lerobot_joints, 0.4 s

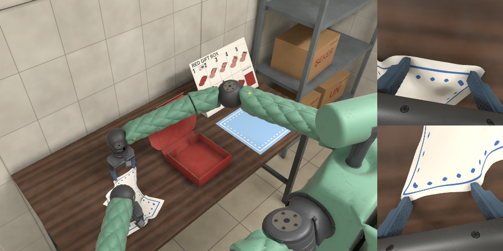R joints 92 -8 -110 59 -78 74 -116, 845 291 13, 0 0 -100, -2 100 0, 91. L joints 71 78 -85 122 79 -81 34, 594 447 13, 0 0 -100, 20 98 0, 89. Torso joints 608. Base. Camera -81 777 1214, 53 -51 -68, -70 -72 0
{"right_j1.pos": 91.5, "right_j2.pos": -7.8, "right_j3.pos": -109.6, "right_j4.pos": 59.0, "right_j5.pos": -78.2, "right_j6.pos": 73.6, "right_j7.pos": -116.2, "right_grip.pos": 83, "left_j1.pos": 71.3, "left_j2.pos": 77.9, "left_j3.pos": -84.9, "left_j4.pos": 122.1, "left_j5.pos": 79.1, "left_j6.pos": -80.7, "left_j7.pos": 33.5, "left_grip.pos": 81, "t1.pos": 608.1, "forward.pos": 0.0, "left.pos": 0.0, "turn_left.pos": 0.0}

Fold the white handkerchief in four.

{"right_j1.pos": 91.2, "right_j2.pos": -7.9, "right_j3.pos": -109.9, "right_j4.pos": 58.9, "right_j5.pos": -78.4, "right_j6.pos": 73.3, "right_j7.pos": -116.2, "right_grip.pos": 83, "left_j1.pos": 70.8, "left_j2.pos": 78.7, "left_j3.pos": -85.2, "left_j4.pos": 122.4, "left_j5.pos": 78.8, "left_j6.pos": -80.6, "left_j7.pos": 34.6, "left_grip.pos": 81, "t1.pos": 607.2, "forward.pos": 0.0, "left.pos": 0.0, "turn_left.pos": 0.0}
